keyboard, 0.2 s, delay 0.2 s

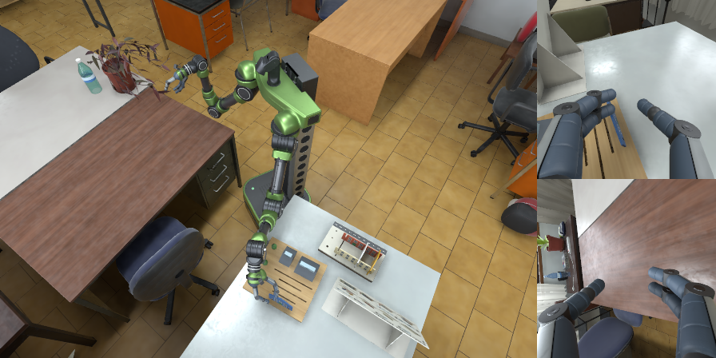R -596 1229 1460, -67 71 -24, 47 65 60, 60, tips 0 -39 145, 12 38 146, -12 38 146. L -3 1445 311, 55 55 -63, -80 15 -58, 29, tips 0 24 145, 12 -22 146, -12 -23 146. Base. Camera 2386, -1 84 55, 100 1 0

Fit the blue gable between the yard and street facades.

L> d3 f11 w2 q8 l1 x1
